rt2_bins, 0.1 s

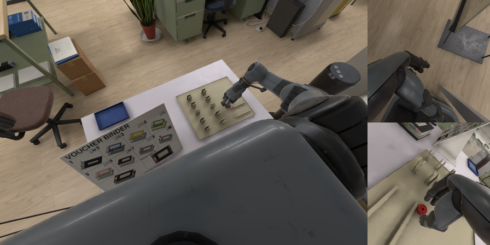R 399 -463 762, 1 0 -100, -8 100 0, 32, tips 17 24 123, 26 72 124, 6 73 124, -13 40 66. L -87 325 582, 69 -11 -72, 56 -54 62, 96, tips 17 13 122, 29 -106 123, 6 -107 125, -18 -107 121. Base. Head -25 66. Camera 103 -25 1501, 37 -17 -91, -42 -91 0

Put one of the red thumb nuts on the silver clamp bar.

0 128 128 124 128 128 128 166 128 124 129 128 129 129 128 129 128 128 128 130 128 128 128 128 128 128 0 128 128 128 128 128 128 128 128 128 128 128 128 128 128 128 128 128
